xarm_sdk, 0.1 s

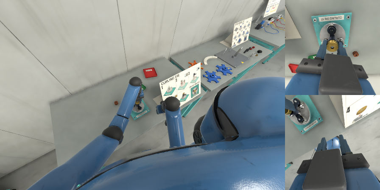R 340 -270 159, 29 -6 -95, -20 -98 0, 44. L 500 -151 112, 0 0 -100, 11 99 0, 37. Base. Camera 95 -27 820, 52 -22 -82, -39 -92 0
right.set_servo_cartesian([339.7, -269.6, 159.2, 179.8, -17.3, -11.2])
right.set_gripper_position(396)
left.set_servo_cartesian([499.6, -151.4, 112.4, -180.0, -0.1, 173.9])
left.set_gripper_position(336)
base.move(0.0, 0.0, 0.0)

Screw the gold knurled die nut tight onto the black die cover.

right.set_servo_cartesian([340.2, -269.8, 159.0, 179.8, -17.2, -11.2])
left.set_servo_cartesian([499.8, -151.5, 110.1, -180.0, -0.1, 156.4])
left.set_gripper_position(435)
base.move(0.1, -0.1, 0.0)
